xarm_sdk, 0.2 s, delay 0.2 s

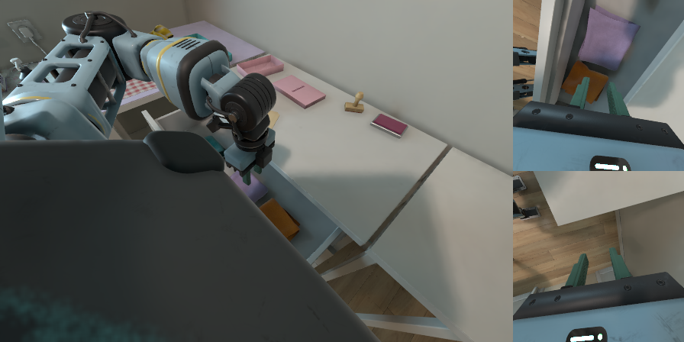R 496 -302 946, 19 1 -98, 98 -2 19, 40. L 352 271 837, 2 0 -100, 98 19 2, 33. Base. Head 50 54. Camera 184 56 1227, 38 45 -81, 77 -64 0
right.set_servo_cartesian([495.8, -301.6, 946.4, 169.1, -0.5, 89.2])
right.set_gripper_position(307)
left.set_servo_cartesian([351.7, 271.3, 836.6, 179.1, -0.1, 101.0])
left.set_gripper_position(256)
base.move(0.0, 0.0, 0.0)
head.move(49.9, 54.0)

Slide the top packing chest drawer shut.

right.set_servo_cartesian([496.0, -301.2, 946.5, 169.1, -0.4, 89.2])
left.set_servo_cartesian([387.0, 305.5, 870.2, 179.4, -0.4, 106.2])
base.move(0.0, 0.1, 0.0)
